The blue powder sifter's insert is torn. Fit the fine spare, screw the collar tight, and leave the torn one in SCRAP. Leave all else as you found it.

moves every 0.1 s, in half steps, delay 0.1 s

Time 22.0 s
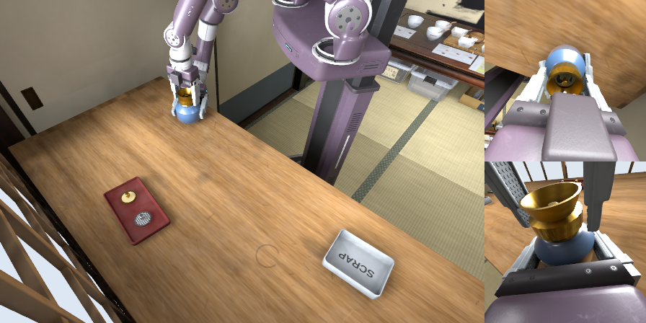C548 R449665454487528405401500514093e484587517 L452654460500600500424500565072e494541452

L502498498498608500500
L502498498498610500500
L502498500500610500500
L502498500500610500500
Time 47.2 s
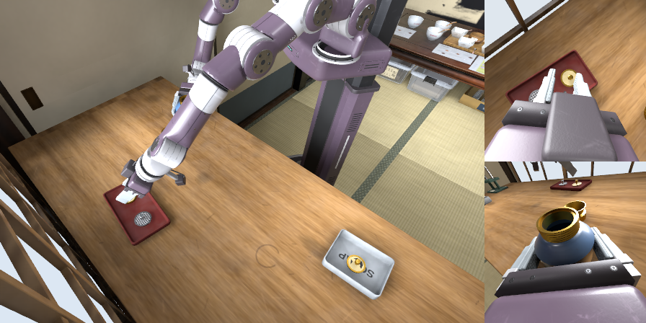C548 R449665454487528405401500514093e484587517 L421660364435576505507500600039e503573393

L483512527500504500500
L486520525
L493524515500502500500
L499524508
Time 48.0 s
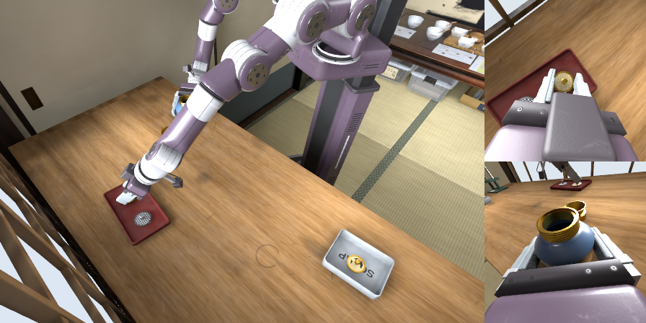C548 R449665454487528405401500514093e484587517 L417668368436577507510500600039e501582395

hold
L502496502
L502496502500500500462
hold
hold
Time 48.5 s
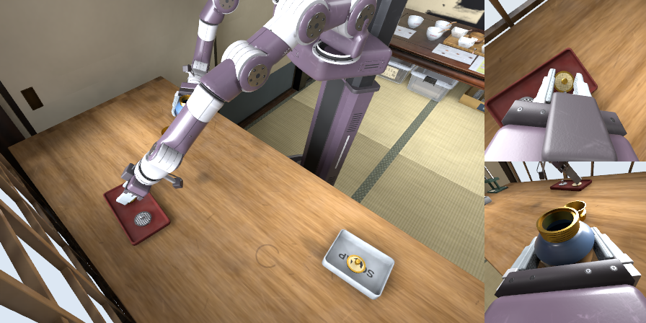C548 R449665454487528405401500514093e484587517 L417668368436577506510500600019e501582395

hold
L502496502
L502488502
L502476502
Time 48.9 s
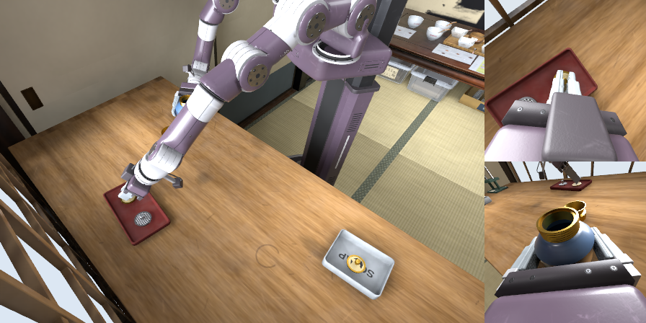C548 R449665454487528405401500514093e484587517 L417667368436576506510500600011e501581395

L505458509
L508442519500504500500
L519440550498510498500
L530446585498516496500
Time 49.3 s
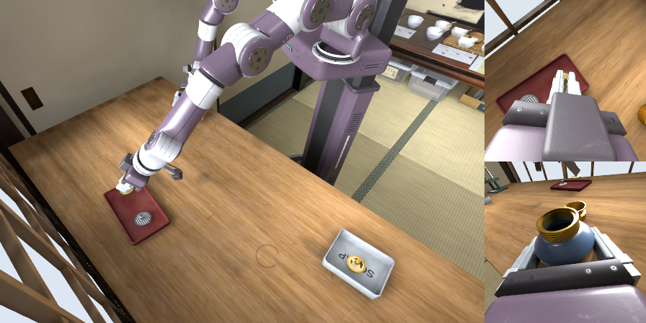C548 R449665454487528405401500514093e484587517 L419657373436576507512501599011e502568398

L538462608501522494500
L541474616501524494500
L541482620500524496500
L541482620502526498500
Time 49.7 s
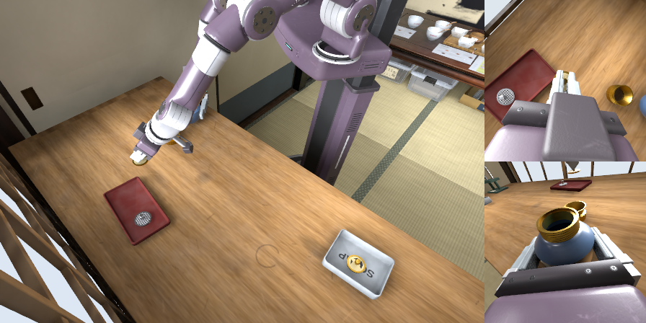C548 R449665454487528405401500514093e484587517 L427650396440578516527501596011e505555408

L543482621502526498500
L543480621502526498500
L543482621502526498500
L543482621502524500500
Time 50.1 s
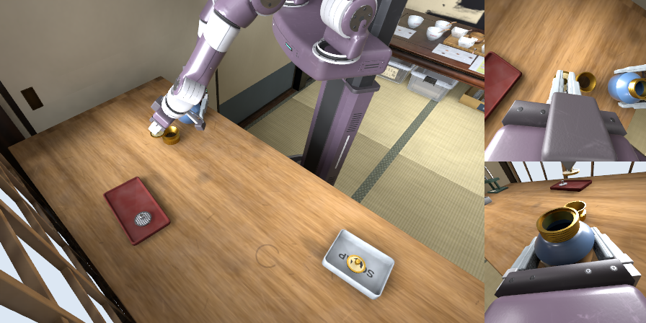C548 R449665454487528405401500514093e484587516 L435647421444579527544500590011e510548420

L541482618502524500500
L543480619502526500500
L543480619504526502500
L541484616504524502500
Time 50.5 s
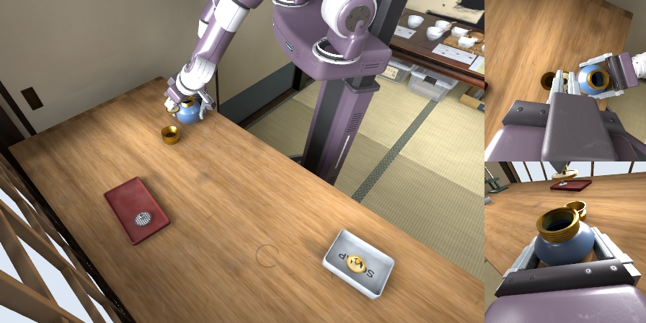C548 R449665454487528405401500514093e484587516 L444643446449578536558500581011e516543431

L535504600504520502500e504498539
L529522575502516502500e491512529
L516522542502510502500e489514515
L507512515e491510505
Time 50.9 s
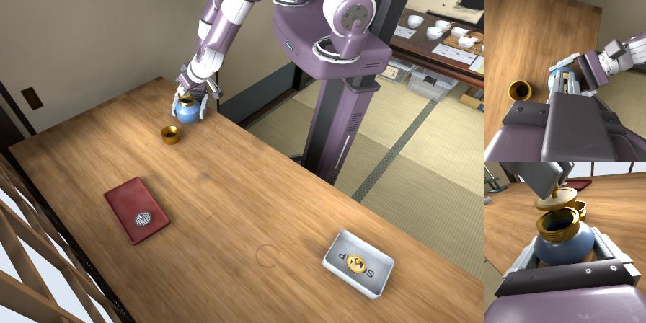C548 R449665454487528405401500514093e484587517 L449646462452577543567500574011e516544437

L504504502e494504499
L504502500e496504500
L502502500e496504500
Le498504500
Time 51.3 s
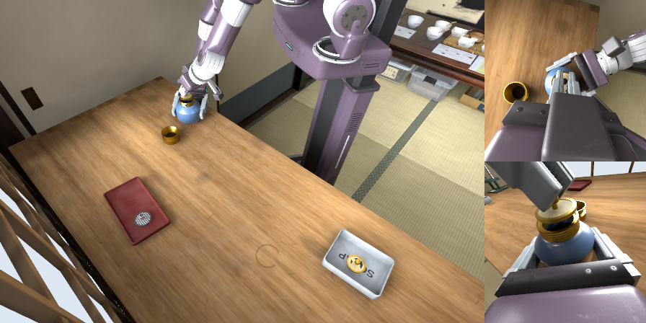C548 R449665454487528405401500514093e484587517 L450647462452576543567500574011e516544437

hold
hold
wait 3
L504500500
hold
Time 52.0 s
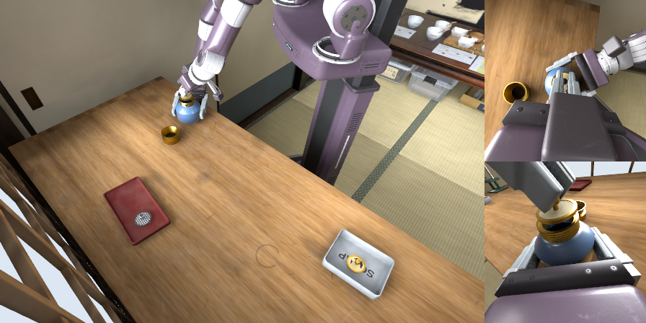C548 R449665454487528405401500514093e484587517 L450647462452576543567500574011e516545437

hold
hold
L504502496
L505506494
L504506496
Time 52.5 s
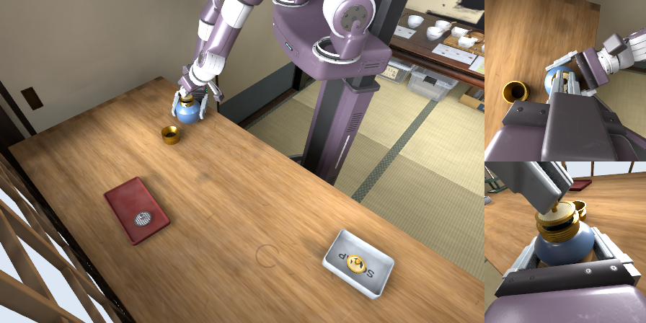C548 R449665454487528405401500514093e484587517 L450648461452576543567500574011e516545437

L502504500
L502502500
L502504500
L502504500
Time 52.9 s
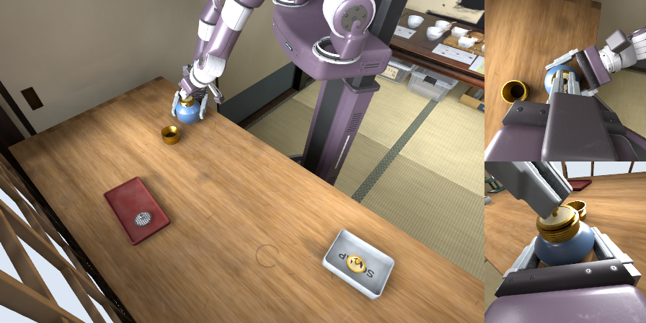C548 R449665454487528405401500514093e484587517 L450649461452576543567500574011e516546437

hold
L502502500
hold
hold
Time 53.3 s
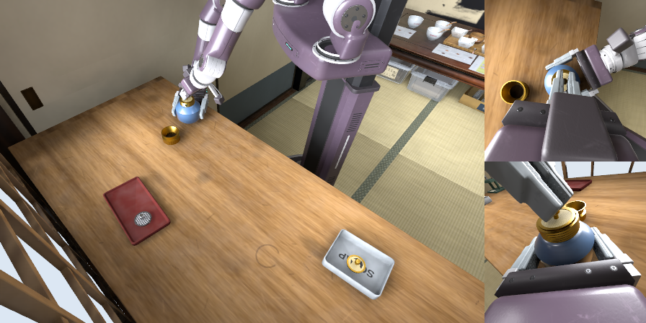C548 R449665454487528405401500514093e484587517 L450649461452576543567500574011e516547437

L502500500500500500521
hold
L502500500
hold
L502494500
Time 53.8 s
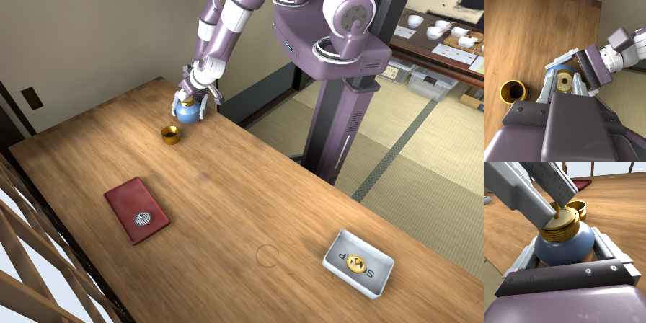C548 R449665454487528405401500514093e484587517 L450650461452576543567500574032e516547437

L502474498500498498500
L499456494501494494510
L491468473500478478500
L484494452502460458509
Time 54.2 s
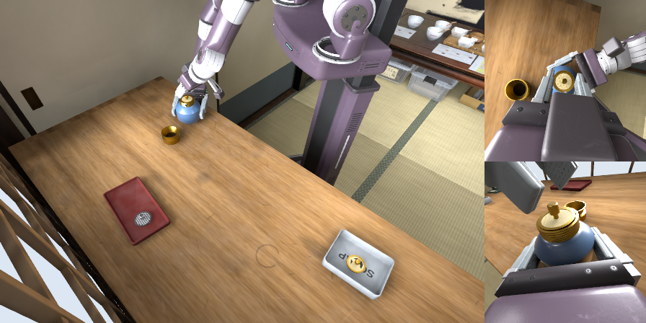C548 R449665454487528405401500514093e484587517 L449644459455580540561495579042e514540436

L479510442501448452500
L480516440499444452510
L481516442494444455500
L481514444492444461509
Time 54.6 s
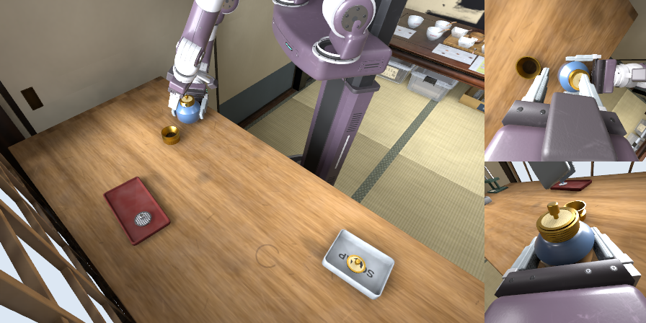C548 R449665454487528405401500514093e484587517 L445647447473593525522480595061e497534434

L483516446489444465500
L485520446487442467500
L485530446485442468506
L489548451483444472500
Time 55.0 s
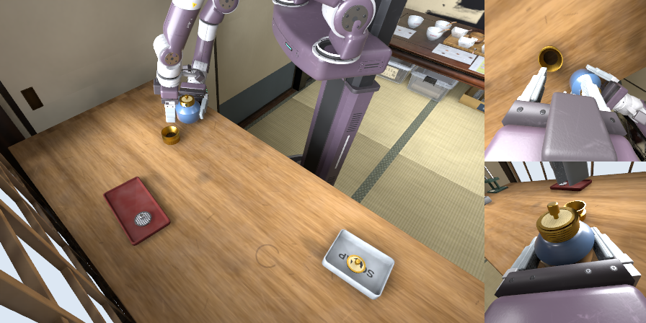C548 R449665454487528405401500514093e484587517 L441652435491599510477488597076e489539433

L493554465482456478500
L498548484489474489500
L500530496494488497500
L502514498
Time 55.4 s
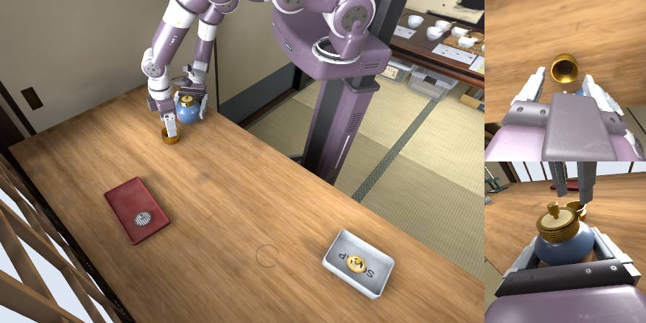C548 R449665454487528405401500514093e484587517 L440662431500600501456500590076e486551433

hold
L502498500
hold
L502506500500492500500
L502518500500478500500
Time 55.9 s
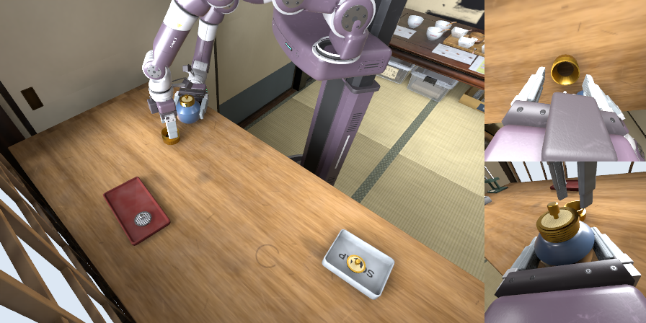C548 R449665454487528405401500514093e484587517 L440662431500600500455500589076e485552433

L502530500500466500500
L502534500500456500500
L502534500500460500500
L500530500500476502500
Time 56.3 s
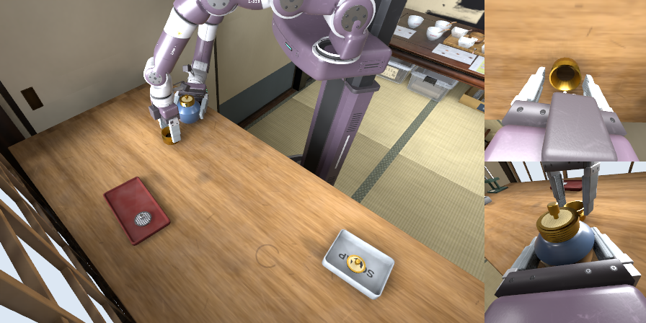C548 R449665454487528405401500514093e484587517 L440669431501600500433501574076e484559433

L502522500500490502500
hold
hold
hold
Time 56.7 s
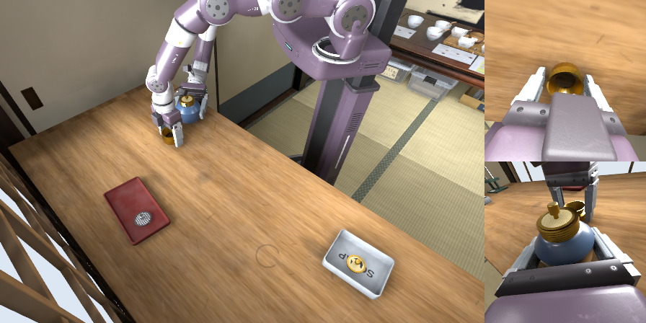C548 R449665454487528405401500514093e484587517 L440673431500600500427500569076e484561433

hold
L500498500500500500460
L500498500500500500460
L502498500500500500460
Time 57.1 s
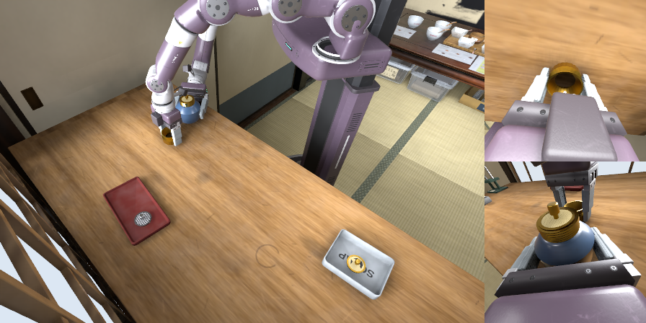C548 R449665454487528405401500514093e484587517 L440673431500600500427500569060e484562433

L502498500500500500490
L502496500500500500490
L502486500500500500490
L502472500
L502456500
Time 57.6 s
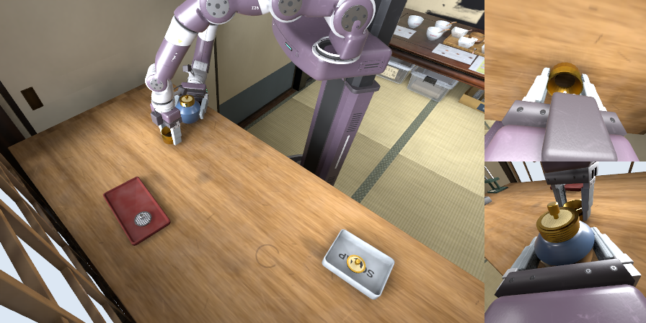C548 R449665454487528405401500514093e484587517 L440670431500600500427500569060e484559433

L502438500
L504414502500496500500
L505398507500486500500
L510408519500464498500
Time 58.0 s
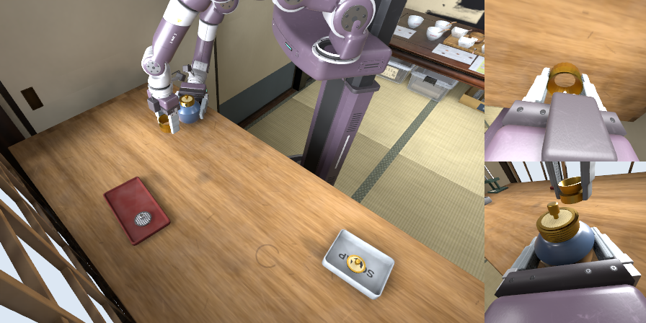C548 R449665454487528405401500514093e484587517 L440654431499600500424500565060e487544434

L515432532502444498500
L517460536502434500500
L517478536500432500500
L517490538500432498500
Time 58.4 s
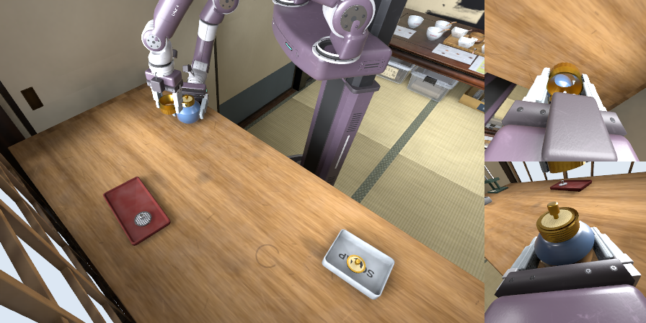C548 R449665454487528405401500514093e484587517 L443644438499600500403500525060e491535438

L517494536502434498500
L517496536502434500500
L517496536500432502500
L517496538500432500500
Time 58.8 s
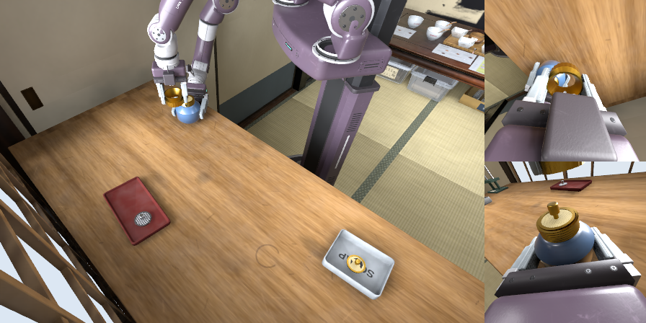C548 R449665454487528405401500514093e484587517 L446643446500600500403500475060e492533443

L517496536502434500500
L517496536502434500500
L515496536502432500500
L515496536500432500500
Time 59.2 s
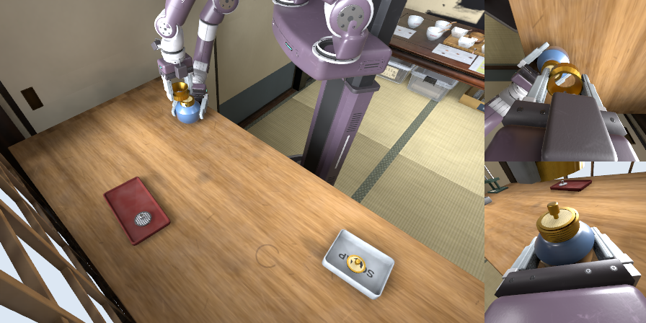C548 R449665454487528405401500514093e484587517 L449643454500600500428500431060e493532448

L517500534500436500500
L514522525502450500500
L508542517502466500500
L505534509500482500500
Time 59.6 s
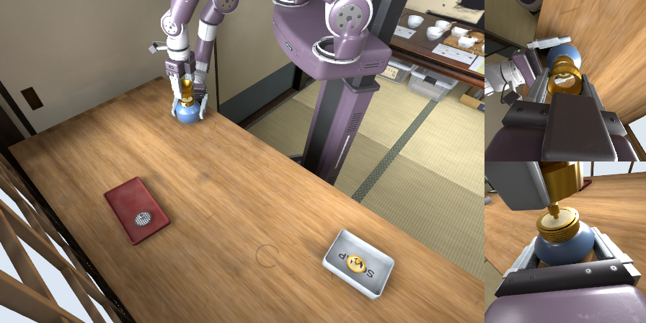C548 R449665454487528405401500514093e484587517 L451648460500600500458500409060e493535452

L504514502
L502504500
L502502500
hold
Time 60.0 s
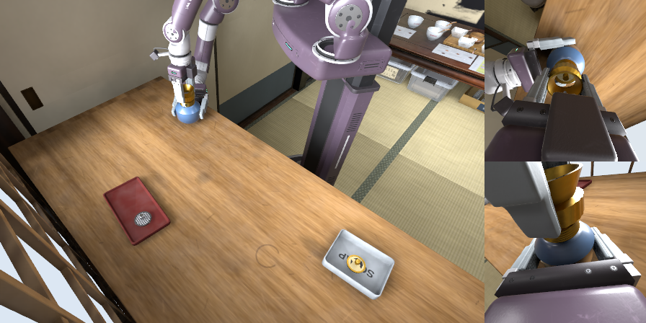C548 R449665454487528405401500514093e484587517 L451650460500600500461500408060e492537452

hold
L502498498
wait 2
L502498500
hold
L504500498
L504502496
L504502496
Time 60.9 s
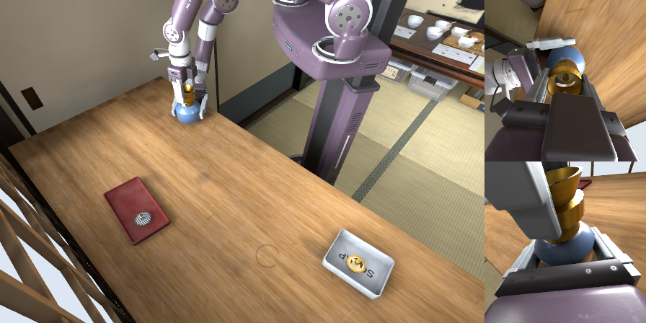C548 R449665454487528405401500514093e484587517 L452651460500600500461500408060e492537452

L502502498
L502504500
L502504500
L502502500
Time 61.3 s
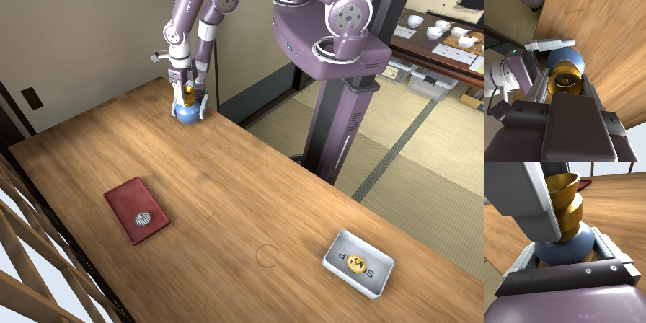C548 R449665454487528405401500514093e484587517 L452652460500600500461500408060e492538452

L502502500
L502502500
hold
hold
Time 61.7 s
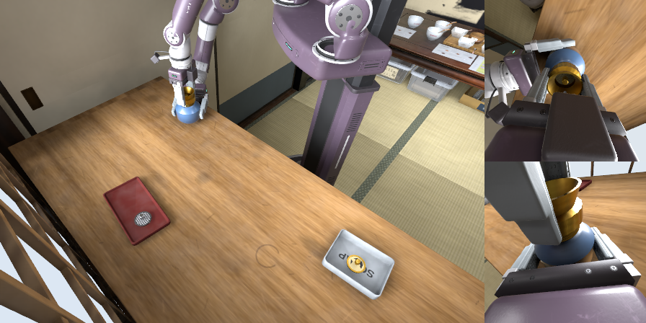C548 R449665454487528405401500514093e484587517 L452653460501600500461500408060e491538452

L502502498500542502500
L502502498500586502500
L502502498500604502500
L502502498500606500500
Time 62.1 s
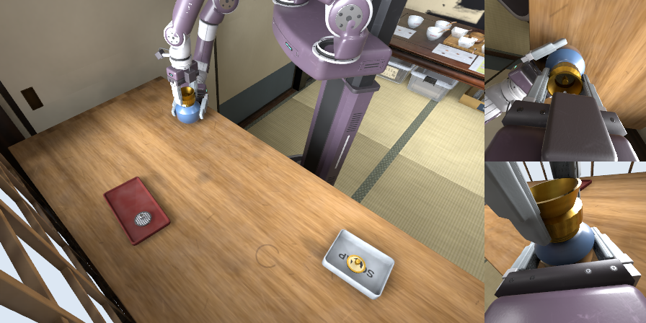C548 R449665454487528405401500514093e484587517 L452653460500600500421500438060e491538452

L502502500500604500500
L502502500500604502500
L502502498500606502500
L502502498498606502500
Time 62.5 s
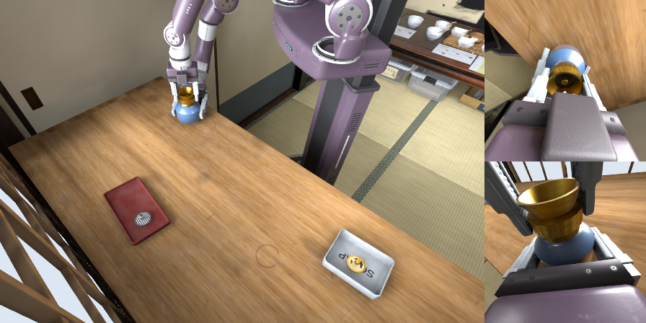C548 R449665454487528405401500514093e484587517 L452653460500600500401500512060e491538452

L502502498498606502500
L502502498500606502500
L502502498500606500500
L502502500498606502500
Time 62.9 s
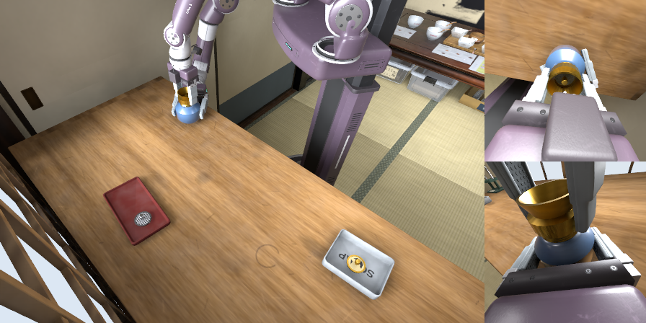C548 R449665454487528405401500514093e484587517 L452653460500600500438500579060e491539452

L504502500500604502500
L504502498500604500500
L504502498498606500500
L504502498498606500500
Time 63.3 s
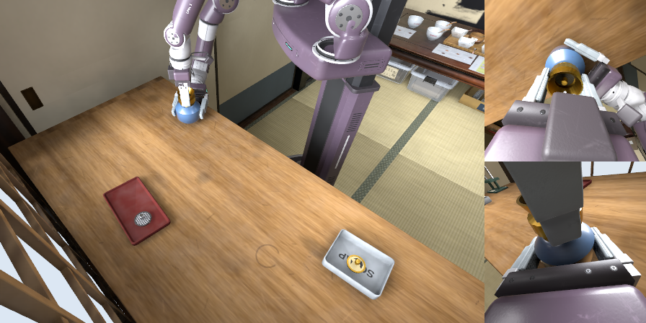C548 R449665454487528405401500514093e484587517 L452653460500600500511500599060e492539452

L504502498498606500500
L502502498498606500500
L502502498498606502500
L504502498498604502500
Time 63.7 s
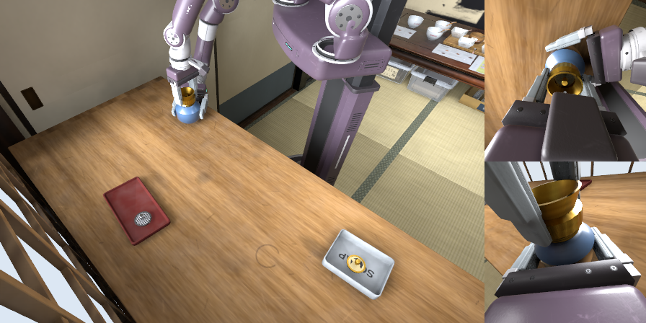C548 R449665454487528405401500514093e484587517 L452653460500600500578499562060e492539452

L502502498498606502500
L502502498498606502500
L502502498498606502500
L502502498498606502500
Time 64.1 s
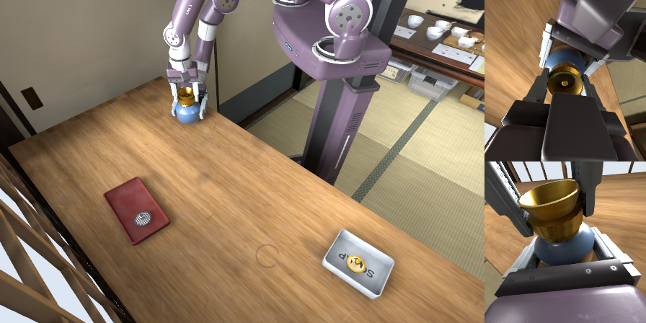C548 R449665454487528405401500514093e484587517 L452653460501600500599499489060e492539452

L502502498500604502500
L502502498500604502500
L502502498500606502500
L502502498500606502500
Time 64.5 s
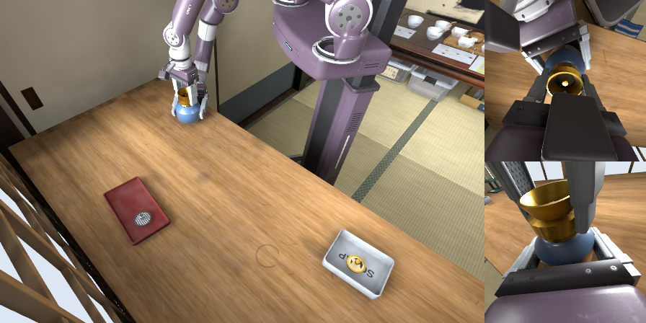C548 R449665454487528405401500514093e484587517 L452653460501600500563499422060e492539452

L502502498500606502500
L502502498500598502500
L502502498500562502500
L502502498500524502500
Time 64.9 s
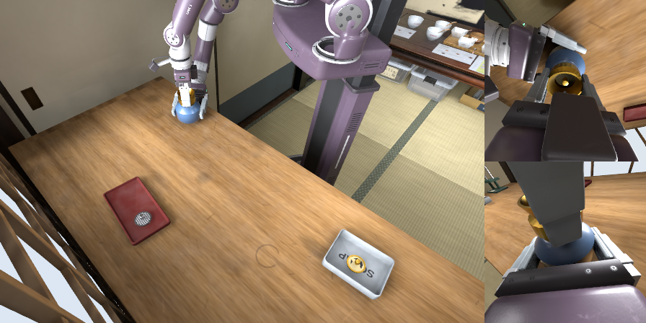C548 R449665454487528405401500514093e484587517 L452653460501600500503500400060e492539452

hold
hold
L502502498500500500512
hold
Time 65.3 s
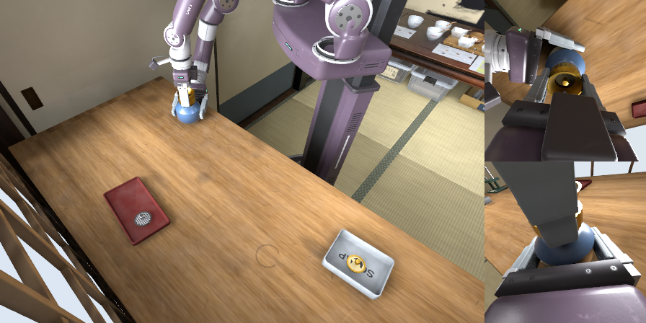C548 R449665454487528405401500514093e484587517 L452653460501600500501500400064e492539452

hold
hold
L502498500500492502500
L502498500500454502500
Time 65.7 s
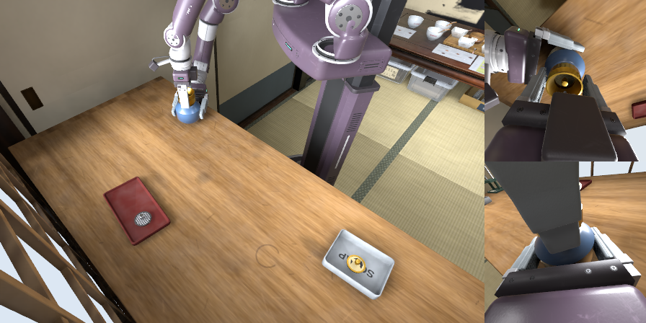C548 R449665454487528405401500514093e484587517 L452654460500600500504500400072e492539452

L502498500502412500500
L502498500502392500500
L502498500500388500500
L502498500500388500500
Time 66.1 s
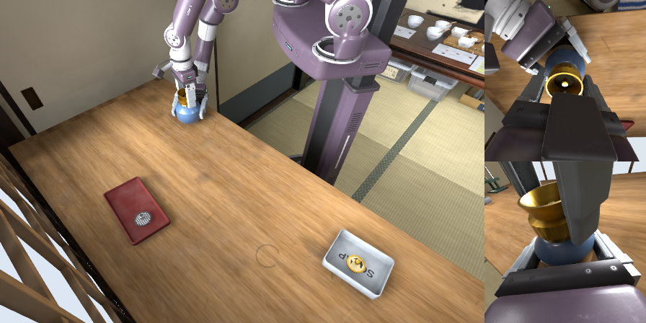C548 R449665454487528405401500514093e484587517 L452654460500600500570500428072e492539452

L502498500500390500500
L502496498502390500500
L502496498502388500500
L502498500500388500500
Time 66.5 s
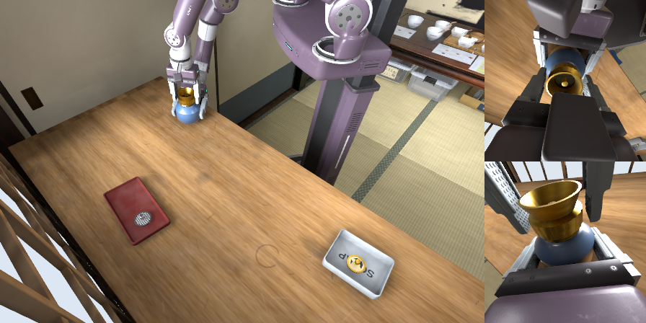C548 R449665454487528405401500514093e484587517 L452654460500600500600500503072e492539452

L502500500500388500500
L504498500502390500500
L502498498502388500500
L502498498500388500500
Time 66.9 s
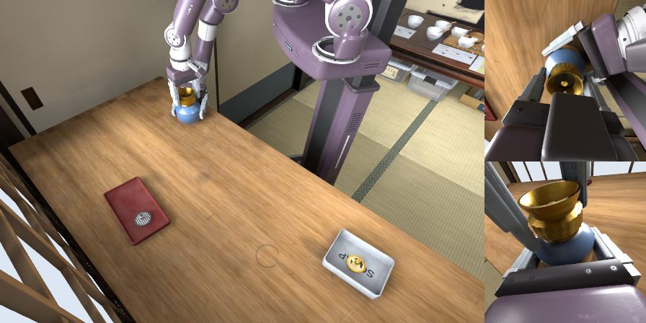C548 R449665454487528405401500514093e484587517 L452654460500600500564500577072e492539452

L502498500500390498500
L502498500502390500500
L502498500502388500500
L502498500502388500500
